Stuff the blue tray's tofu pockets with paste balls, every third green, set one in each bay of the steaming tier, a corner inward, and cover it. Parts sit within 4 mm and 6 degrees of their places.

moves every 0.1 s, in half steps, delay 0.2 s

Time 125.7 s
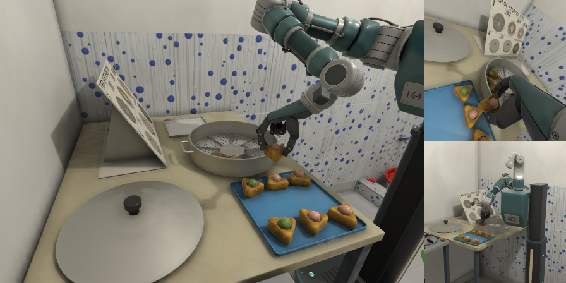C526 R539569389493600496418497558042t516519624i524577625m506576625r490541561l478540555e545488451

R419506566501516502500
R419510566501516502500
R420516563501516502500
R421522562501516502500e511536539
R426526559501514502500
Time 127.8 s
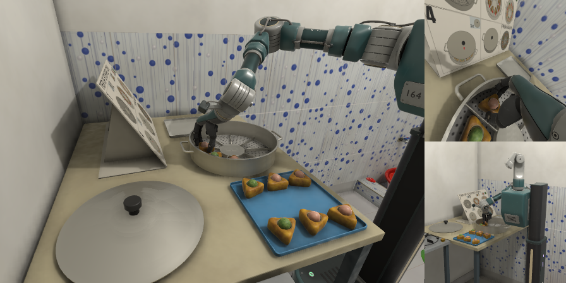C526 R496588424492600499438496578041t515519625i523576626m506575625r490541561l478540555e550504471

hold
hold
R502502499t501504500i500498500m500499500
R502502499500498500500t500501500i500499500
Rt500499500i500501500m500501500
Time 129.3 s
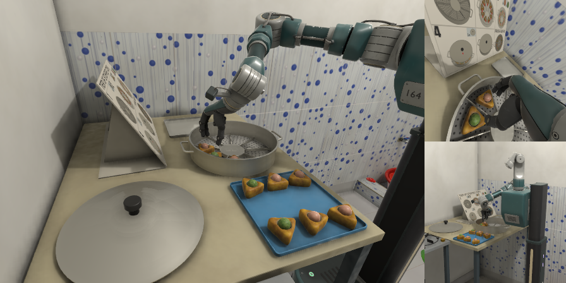C526 R505575415492600499444496583053t515512624i524581625m507581625r490540564l479539558e548499467

R583480427500522500500r500500501e475480422
R584486424502522499500e477466408
R584490424502522499500e483458401
R585500426499522498500e491460395
R583512427499522498500e493480401
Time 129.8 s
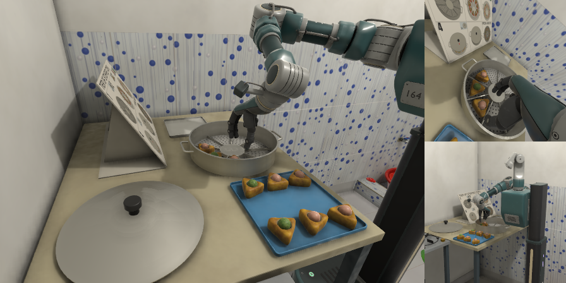C526 R526570397491600501461496592054t515512624i524581625m507581625r490540566l479539559e543491445

R573526437502518499500
R557538449502514499500
R536542469499510498500
R519536486497506500500
R508522497
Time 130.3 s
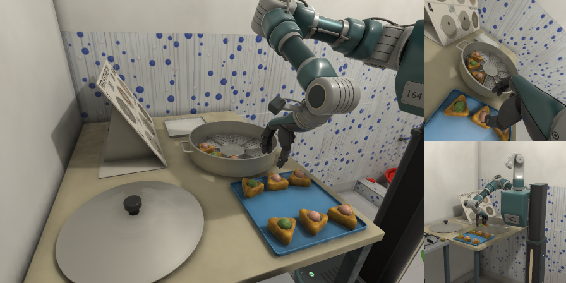C526 R544576381492600503476496597054t515512624i524581625m507581625r490540566l479539559e541493425

R503508498500502500500
hold
hold
R502514499500498500500t500497500i500503500m500503500
R502530499500496500500
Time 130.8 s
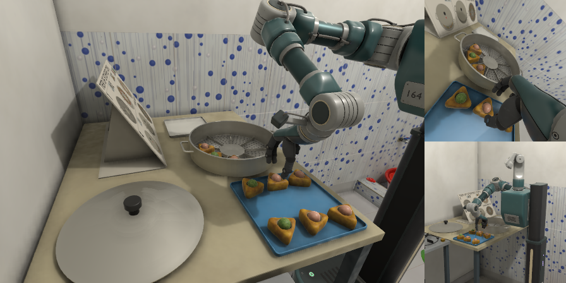C526 R545580380492600502478497598054t515512624i524581625m507581625r490540566l479539559e541495423

R503538500
R502534499
R503526500
R502518499
R503510498
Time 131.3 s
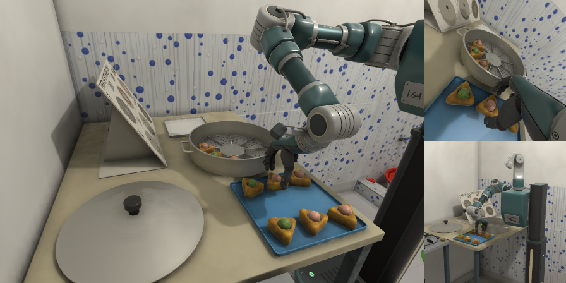C526 R545587380493600502477497597059t515510624i524584625m507584625r490540566l479539559e540501422

hold
hold
hold
Rt500506500i500494500m500494500
Rt500512500i500489500m500489500
Rt500512500i500488500m500488500
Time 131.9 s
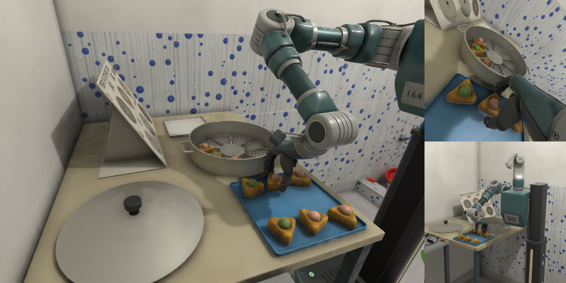C526 R545589380492600502477497597058t515510624i524583625m507583625r490540566l479539559e540501421

Rt500502500i500499500m500499500
Rt500503499i499501499m500501499r500501498l500500498
Rr500500497
R502492499t500505500i499497500m500497500l500500497
R503480500i500496500m500496500r500500497
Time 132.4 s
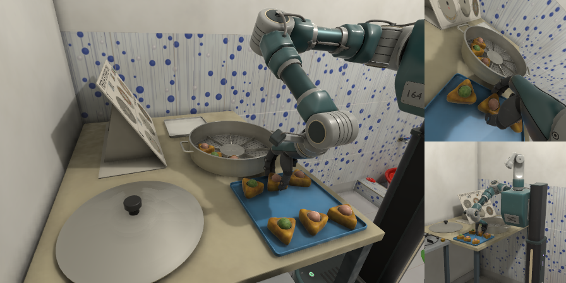C526 R545589380492600502477497597046t515517624i524578625m507577625r490540564l479539558e540501421

R503464500l500501498
R502448499m500498499
R495432506t501505499i500498500r499501499
R485422521500504500500e510434535
R470428544500508500500e515428551
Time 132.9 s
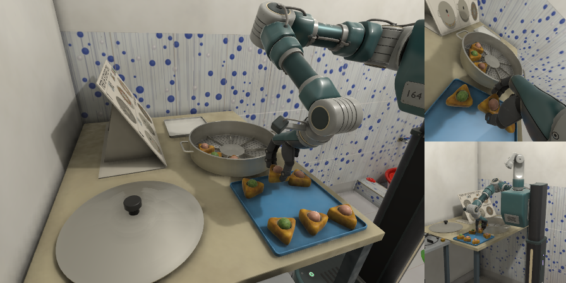C526 R545579380492600501476497597044t515517625i524576625m507576625r490540561l478540556e541495425

R454444563500510500500e515446571
R443468578500510500500e513476582
R437486583500510500500e512492585
R437498583502510499500
R438506582502510499500
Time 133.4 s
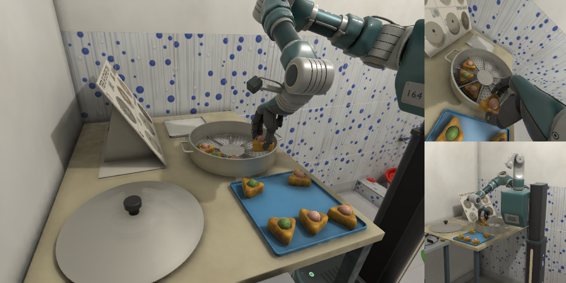C526 R532567397493600502484497599043t515518624i524576625m507576625r490541561l478540555e544483443

R440514584501512502500e513526572
R438520585501512502500
R438526585501510502500
R440530581501510502500
R444532576501510502500
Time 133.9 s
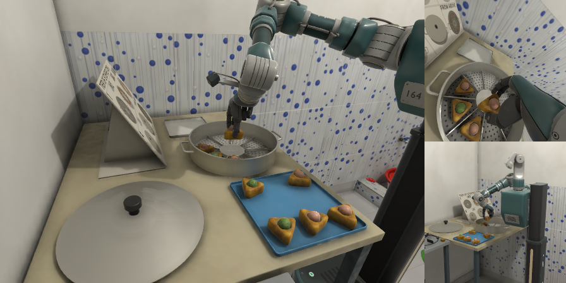C526 R515571420494600503494497600043t515518624i524576625m507576625r490541561l478540555e548489461

R446536569501510502500
R456538559501508502500
R467538546500506503500e503542520
R478534531e501540514
R490530520501502502500e498528504
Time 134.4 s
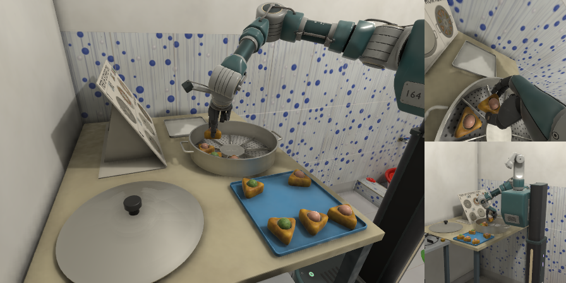C526 R501581437494600503502497600043t515518624i524576625m507576625r490541561l478540555e549496468

R496518505e498518501
Rt499503500i499497500m500498500e498508497
R502500499
hold
hold
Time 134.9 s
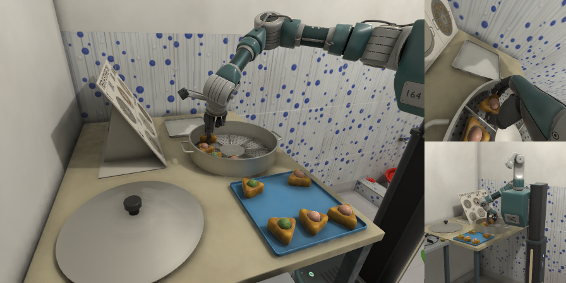C526 R499585439493600504503496600042t515518624i524575626m507575625r490541561l478540555e549500468

R503506500
R503514500500498500500
R503516500t501505500m500498500
R504512499
R504506499
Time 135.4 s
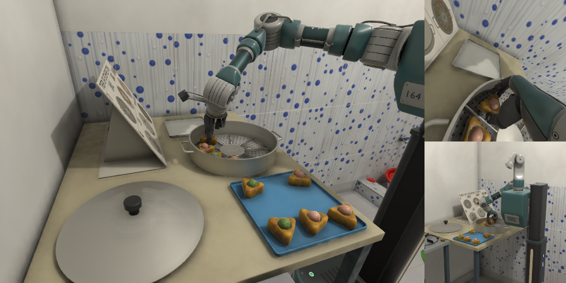C526 R499588440493600504502496600042t514518625i523575626m507575625r490541561l478540555e549501468

hold
R502498499
hold
Rt500503500
R502500499t500501500i500499500m500499500
Rt500499500i500501500m500501500
Rt500499500i500502500m500502500
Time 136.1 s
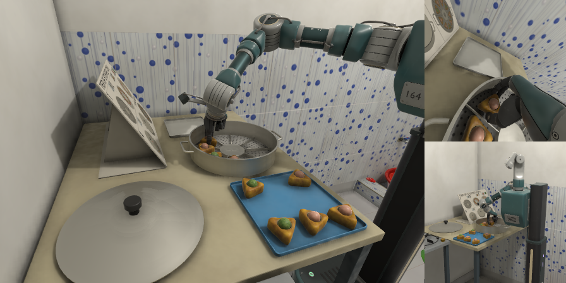C526 R499589440493600504502496600042t515518625i523575626m507575625r490541561l478540555e549502468

Rt500498500i500503500m500503500
R503486498t500497500i500503500m500503500
R505470496t500494500i500505500m500505500r500500501l500500501
R509454486500496500500t500496500r500500502l500500502
R515448469500492500500i500502500
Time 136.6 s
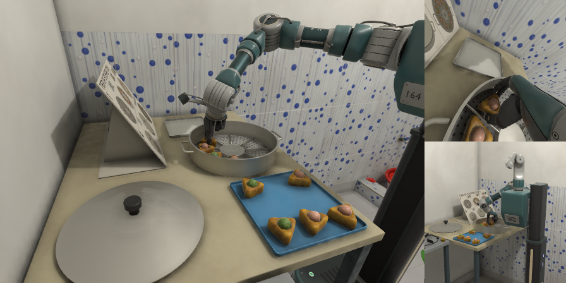C526 R499587440493600504502496600048t515515625i524579626m507578626r490541561l478540555e549501468

R525448442500486500500r500500502l500500502
R536452420500480500500r500500502
R541462403500476500500r500500502
R545468398500474500500r500500502
R545476395500472500500l501499501e480480443
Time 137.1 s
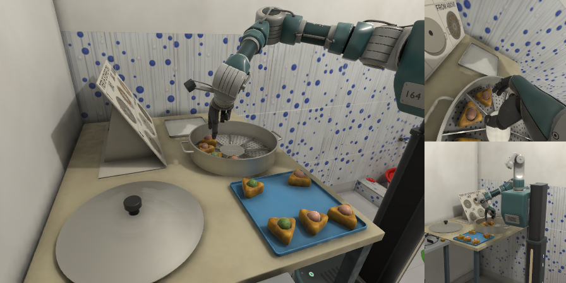C526 R505575426493600503490496599054t515512625i524581626m507582625r490541564l478540558e548495464

R545480395500470500500r500499501e481480437
R547486394500470500500e482484431
R547492394500472500500
R546500393500472500500
R545510395499474498500
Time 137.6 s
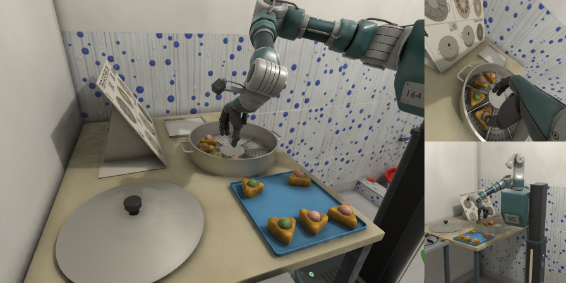C526 R517570399492600501465496593054t515512625i524581626m507582625r490540566l479539559e543491446

R542524408499476498500
R535536425500480500500
R522540452498486501500
R511536477498492501500
R504522495
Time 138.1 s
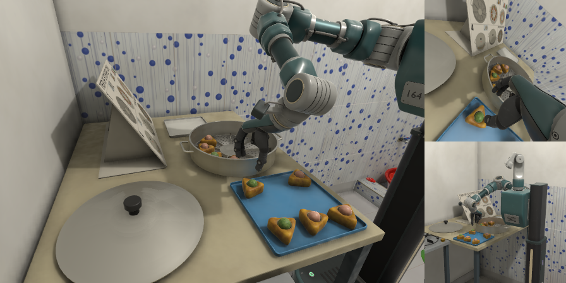C526 R527576375492600500446496584054t515512625i524581626m507582625r490540566l479539559e540495427

R503508498500498500500
hold
hold
R502514499t500497500i500503500m500503500
R502530499500498500500
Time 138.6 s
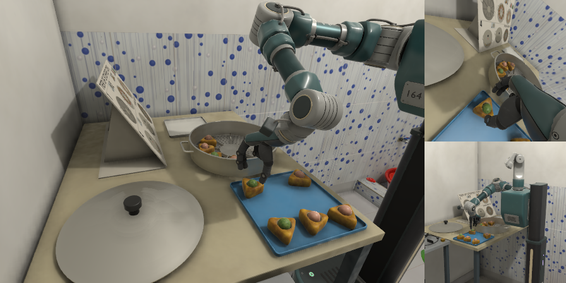C526 R527580373492600499443496582054t515512625i524581626m507582625r490540566l479539559e540497426

R504536499
R504532499
R502526499
R502518499
R502510499
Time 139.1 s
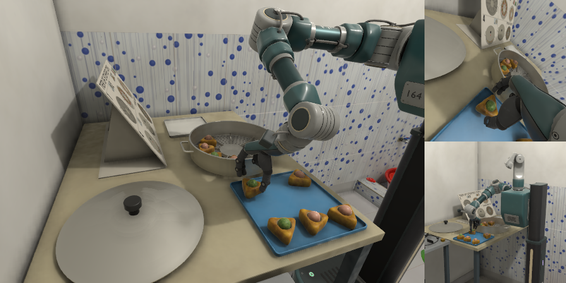C526 R528587373492600499443496582060t514509625i524584626m507585625r490540566l479539559e540502424

hold
hold
hold
Rt501504500i500495500m500494500
Rt501509500i500490500m500489500
Rt500510500i500489500m500488500
